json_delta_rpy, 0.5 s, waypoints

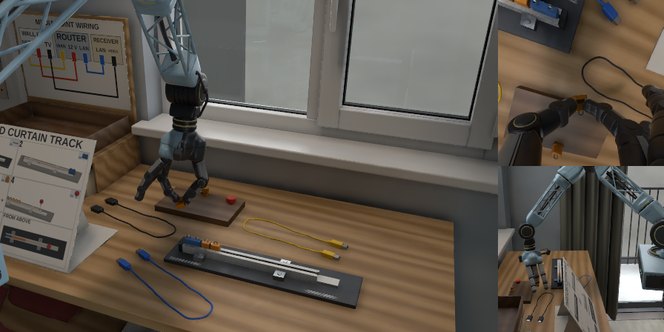R 695 1 81, -14 1 -99, -48 88 8, 6, tips 0 -17 175, 30 99 174, 0 12 177, -30 107 171. Camera -115 -736 666, 76 50 -42, 55 -83 1

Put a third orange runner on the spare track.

{"arm": {"position": {"x": 12.9, "y": 13.7, "z": 0.7}, "rotation": {"roll": 15.6, "pitch": -24.7, "yaw": -12.3}, "grip": 0.00, "thumb": {"thumb_x": 0.0, "thumb_y": 8.2, "thumb_z": -2.1}, "index": {"index_x": 0.0, "index_y": -3.4, "index_z": 1.1}, "middle": {"middle_x": 0.0, "middle_y": -16.0, "middle_z": -6.9}, "ring": {"ring_x": 0.0, "ring_y": 1.1, "ring_z": -1.0}}}
